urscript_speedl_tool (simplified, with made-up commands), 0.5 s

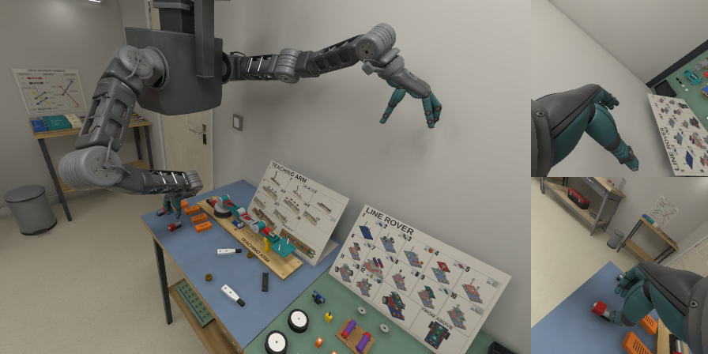R -329 662 833, -1 100 0, -81 -1 58, 35, tips 15 22 124, 23 72 125, 7 72 125, -10 40 66. L 406 139 658, 25 96 14, -84 14 52, 96, tips 15 12 123, 21 -106 124, 4 -106 125, -13 -107 122. Base. Camera 1591, 5 47 88, 100 -10 0

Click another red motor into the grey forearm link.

right: speedl(in_tool([0.022, -0.002, 0.084, 0.00, -0.02, 0.00]), a=5)
right: rq_move(168)
right: set_thumb([0.000, 0.000, 0.000])
right: set_index([0.000, -0.004, 0.000])
right: set_middle([0.000, -0.002, 0.000])
right: set_ring([0.000, -0.001, 0.000])
left: speedl(in_tool([0.000, 0.000, 0.000, 0.00, 0.00, 0.00]), a=5)
left: rq_move(0)
left: set_thumb([0.000, 0.000, 0.000])
left: set_index([0.000, 0.000, 0.000])
left: set_middle([0.000, 0.000, 0.000])
left: set_ring([0.000, 0.000, 0.000])
set_base([0.000, 0.000, 0.000])
